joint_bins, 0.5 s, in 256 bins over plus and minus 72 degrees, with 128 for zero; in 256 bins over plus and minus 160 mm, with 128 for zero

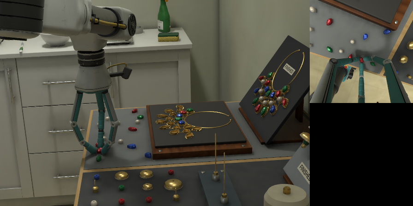R joints 101 45 -109 119 -94 75 -11, 408 -117 13, 0 0 -100, -10 -99 0, 13, tips 0 -13 199, 12 6 200, -11 7 200. Torso joints 291. Base. Camera 569 -1212 489, -2 95 -32, 100 1 -4

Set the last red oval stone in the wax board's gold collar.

132 123 133 116 137 133 120 0 128 128 128 128 128 128 128 128 128 128 128 128 128
